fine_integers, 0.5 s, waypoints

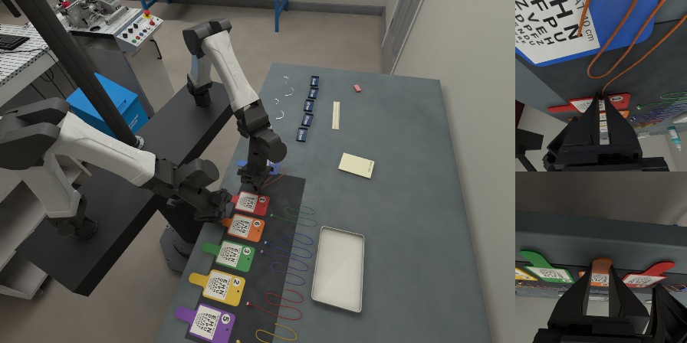R 375 -93 814, 58 12 -81, -20 98 1, 25. L 430 50 816, 9 -53 -84, 99 15 2, 8. Camera 660 -314 1517, -30 49 -81, 89 45 -6
37540,-9261,81359,-2439,25008,874,2481,42963,5011,81571,17403,20074,-4888,803

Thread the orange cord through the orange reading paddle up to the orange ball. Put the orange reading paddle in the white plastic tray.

37510,-9294,81590,-2444,25021,864,1481,42477,5005,83989,16979,19781,-4889,0
